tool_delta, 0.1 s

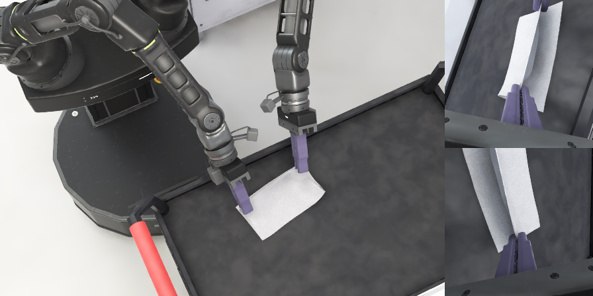R -26 1657 561, 31 78 -55, 45 -62 -64, 2. L 108 1647 656, 10 65 -75, -39 72 57, 2. Camera 2539, -4 92 39, 100 5 0

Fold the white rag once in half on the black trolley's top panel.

R500496501499501500498 L499507502499500500498
